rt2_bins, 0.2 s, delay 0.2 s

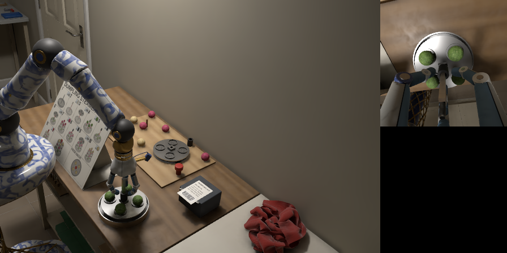R 324 -377 962, 1 0 -100, -64 -77 -1, 36, tips 0 -26 146, 23 13 147, -23 13 147. Base. Camera -181 -1222 1861, 58 62 -53, 77 -64 9

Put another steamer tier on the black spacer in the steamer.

0 140 139 157 129 129 134 190 128 128 128 128 128 128 128 128 128 128 128 128
